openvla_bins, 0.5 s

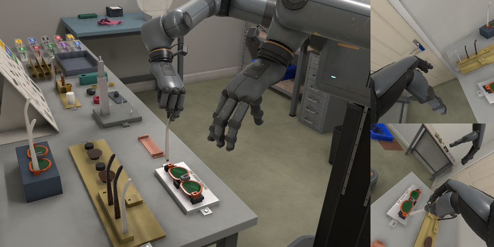R -43 -24 962, -16 91 37, 46 40 -79, 0, tips 25 41 124, 24 57 124, 6 41 65, -13 38 59. L 103 8 698, -2 89 46, 76 -28 58, 96, tips 17 13 122, 29 -106 123, 6 -107 125, -18 -107 121. Camera 618, 2 -89 -46

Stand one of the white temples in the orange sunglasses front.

134 131 135 128 128 128 0 128 128 128 128 128 128 128 128 128 128 128 128 128 128 128 128 128 128 255 128 128 128 128 128 128 128 128 128 128 128 128
